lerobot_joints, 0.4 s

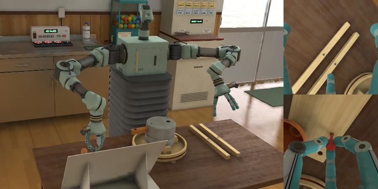R joints 83 65 -102 92 -120 80 8, 490 -439 75, 8 -1 -100, -100 2 -9, 13, tips 0 -14 147, 13 7 147, -13 7 147. L joints 98 65 -108 129 -156 90 31, 503 336 200, 56 15 -82, 81 -29 50, 142, tips 0 82 146, 71 -41 147, -71 -41 147. Torso joints 365. Base. Camera 1941 -907 958, -84 40 -36, 41 91 7
{"right_j1.pos": 83.3, "right_j2.pos": 64.8, "right_j3.pos": -102.4, "right_j4.pos": 92.5, "right_j5.pos": -120.0, "right_j6.pos": 80.1, "right_j7.pos": 8.2, "right_grip.pos": 9, "right_thumb_x.pos": 0.0, "right_thumb_y.pos": -14.2, "right_thumb_z.pos": 146.6, "right_index_x.pos": 12.5, "right_index_y.pos": 7.4, "right_index_z.pos": 146.5, "right_middle_x.pos": -12.7, "right_middle_y.pos": 7.1, "right_middle_z.pos": 146.8, "left_j1.pos": 98.0, "left_j2.pos": 64.7, "left_j3.pos": -107.5, "left_j4.pos": 129.1, "left_j5.pos": -156.4, "left_j6.pos": 89.9, "left_j7.pos": 31.1, "left_grip.pos": 100, "left_thumb_x.pos": 0.0, "left_thumb_y.pos": 82.1, "left_thumb_z.pos": 146.5, "left_index_x.pos": 71.1, "left_index_y.pos": -41.0, "left_index_z.pos": 146.5, "left_middle_x.pos": -71.2, "left_middle_y.pos": -41.1, "left_middle_z.pos": 146.9, "t1.pos": 365.3, "forward.pos": 0.0, "left.pos": 0.0, "turn_left.pos": 0.0}

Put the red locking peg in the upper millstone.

{"right_j1.pos": 89.8, "right_j2.pos": 66.3, "right_j3.pos": -101.9, "right_j4.pos": 96.0, "right_j5.pos": -120.6, "right_j6.pos": 88.1, "right_j7.pos": 6.1, "right_grip.pos": 0, "right_thumb_x.pos": 0.0, "right_thumb_y.pos": -5.3, "right_thumb_z.pos": 142.5, "right_index_x.pos": 1.5, "right_index_y.pos": 1.4, "right_index_z.pos": 140.5, "right_middle_x.pos": -1.2, "right_middle_y.pos": 0.0, "right_middle_z.pos": 140.0, "left_j1.pos": 98.0, "left_j2.pos": 64.7, "left_j3.pos": -107.5, "left_j4.pos": 129.1, "left_j5.pos": -156.4, "left_j6.pos": 89.9, "left_j7.pos": 31.1, "left_grip.pos": 100, "left_thumb_x.pos": 0.0, "left_thumb_y.pos": 81.1, "left_thumb_z.pos": 146.8, "left_index_x.pos": 71.1, "left_index_y.pos": -41.0, "left_index_z.pos": 146.5, "left_middle_x.pos": -71.4, "left_middle_y.pos": -40.5, "left_middle_z.pos": 146.8, "t1.pos": 365.3, "forward.pos": 0.0, "left.pos": -0.1, "turn_left.pos": 0.0}
